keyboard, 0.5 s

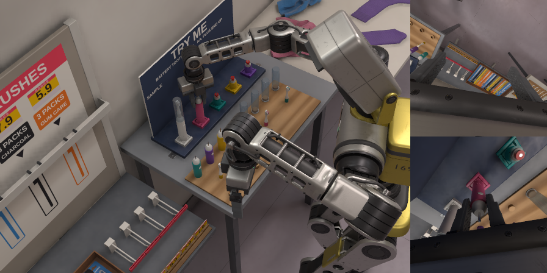R -133 1390 1288, 1 100 0, 93 -1 36, 27. L 6 1037 683, 0 100 0, -27 0 -96, 110. Base. Camera 1514, -6 77 63, 100 8 0

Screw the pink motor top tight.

R> e30 x6
